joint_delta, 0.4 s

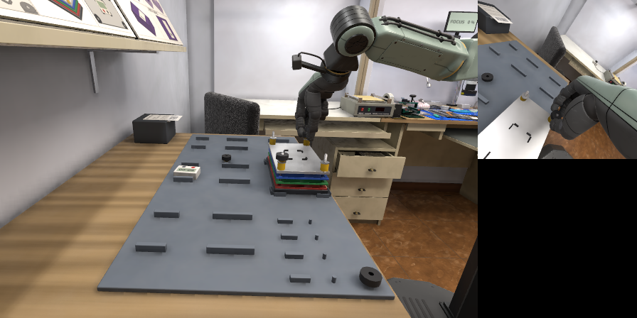R joints -18 1 100 -38 -102 88, 498 8 97, 1 0 -100, 22 -98 0, 15, tips 17 40 148, 30 74 149, 7 73 149, -14 52 67. Torso joints 788. Base. Camera 569 716 281, 14 -92 -36, -99 -16 3

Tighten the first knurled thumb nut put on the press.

R503506494502490503503t501498500i500502500m500502499r500500500 B500500500
